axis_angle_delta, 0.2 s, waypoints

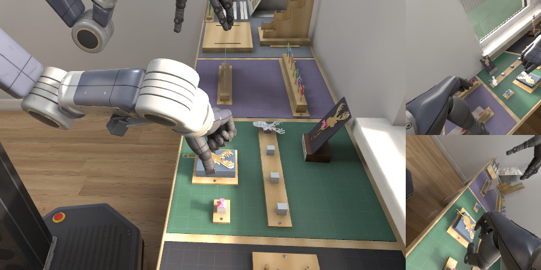R 505 -232 60, 29 -10 -95, 17 98 -5, 17, tips 17 24 107, 17 70 108, 6 43 75, -10 40 66, -22 39 60. L 511 53 208, 7 -17 -98, -92 36 -13, 96, tips 15 12 123, 21 -106 124, 4 -106 125, -13 -107 122, -28 -104 102. Camera 457 -671 475, 5 78 -63, 100 -9 -3

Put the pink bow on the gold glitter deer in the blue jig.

right position: 0.5 -7.0 0.5; rotation: 0.97 -0.24 0.01 5.3; thumb: 0.0 -0.1 0.0; index: 0.0 -0.1 -0.1; middle: 0.0 0.0 0.0; ring: 0.0 0.0 -0.2; little: 0.1 0.0 -0.1
left position: 0.0 -0.1 0.0
